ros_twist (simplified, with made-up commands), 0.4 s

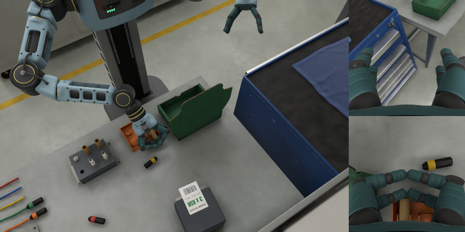R 607 -132 23, 66 16 -73, 2 -98 -19, 0, tips 19 -7 109, 19 8 109, -19 8 109, -19 -8 108. L 391 380 140, 63 -49 -60, -73 -65 -22, 112, tips 19 66 131, 19 -66 131, -19 -66 131, -19 66 131. Base. Camera 1015 -265 935, -46 23 -86, 51 86 -5

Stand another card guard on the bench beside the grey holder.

right_twist: {linear: {x: -0.021, y: -0.002, z: 0.000}, angular: {x: 0.00, y: 0.00, z: 0.00}}
right_gripper: {position: 0.000}
right_thumb: {thumb_x: 0.000, thumb_y: 0.019, thumb_z: -0.024}
right_index: {index_x: 0.000, index_y: -0.034, index_z: -0.038}
right_middle: {middle_x: 0.000, middle_y: -0.036, middle_z: -0.034}
right_ring: {ring_x: 0.000, ring_y: 0.035, ring_z: -0.034}
left_twist: {linear: {x: 0.000, y: 0.000, z: 0.000}, angular: {x: 0.00, y: 0.00, z: 0.00}}
left_gripper: {position: 0.112}
left_thumb: {thumb_x: 0.000, thumb_y: 0.000, thumb_z: 0.000}
left_index: {index_x: 0.000, index_y: 0.000, index_z: 0.000}
left_middle: {middle_x: 0.000, middle_y: 0.000, middle_z: 0.000}
left_ring: {ring_x: 0.000, ring_y: 0.000, ring_z: 0.000}
cmd_vel: {linear: {x: 0.000, y: 0.000}, angular: {z: 0.000}}
